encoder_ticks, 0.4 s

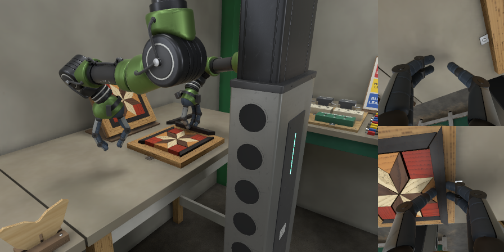R joints 11 -23 102 39 -88 75, 292 -192 55, 0 0 -100, -1 -100 0, 15, tips 0 -16 145, 12 16 147, -12 16 147. L joints 3 -16 103 32 -111 57, 314 180 93, 0 0 -100, -58 -81 -1, 25, tips 0 21 145, 12 -21 147, -12 -21 147. Torso joints 838. Base. Camera -352 642 426, 58 -74 -34, -79 -61 -1
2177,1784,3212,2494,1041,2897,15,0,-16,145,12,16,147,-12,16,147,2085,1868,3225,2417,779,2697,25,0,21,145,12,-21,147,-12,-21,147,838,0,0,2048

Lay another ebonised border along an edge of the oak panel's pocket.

2172,1794,3185,2493,1049,2897,0,0,-8,143,12,10,145,-12,10,145,2085,1868,3226,2417,780,2697,25,0,21,145,12,-21,147,-12,-21,147,838,0,0,2048
